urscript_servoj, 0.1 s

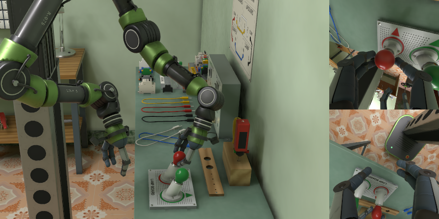R joints -43 -49 120 -40 -81 -72, 161 -244 115, 0 0 -100, -57 82 0, 56, tips 0 -37 145, 12 36 146, -12 36 147. L joints -44 32 39 32 -72 136, 373 -161 101, -43 30 -85, -1 -95 -32, 40, tips 0 31 146, 12 -27 147, -12 -24 147. Torso joints 816. Base. Camera 239 -1514 906, 5 91 -42, 100 -5 1
servoj([-0.7452, -0.8531, 2.1000, -0.7014, -1.4123, -1.2576]) # right
rq_move(142) # right
set_thumb([0.000, -0.037, 0.145]) # right
set_index([0.012, 0.036, 0.146]) # right
set_middle([-0.012, 0.036, 0.147]) # right
servoj([-0.7756, 0.5579, 0.6868, 0.5597, -1.2607, 2.3805]) # left
rq_move(174) # left
set_thumb([0.000, 0.031, 0.146]) # left
set_index([0.012, -0.027, 0.147]) # left
set_middle([-0.012, -0.024, 0.147]) # left
set_torso([0.816])
set_base([0.000, 0.000, 0.0000])

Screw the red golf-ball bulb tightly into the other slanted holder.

servoj([-0.7429, -0.8533, 2.1001, -0.7017, -1.4107, -1.2592]) # right
rq_move(141) # right
servoj([-0.7781, 0.5561, 0.6904, 0.6546, -1.4107, 1.9190]) # left
rq_move(209) # left
set_thumb([0.000, 0.019, 0.143]) # left
set_index([0.012, -0.017, 0.145]) # left
set_middle([-0.012, -0.018, 0.145]) # left
set_base([0.000, 0.000, -0.0001])
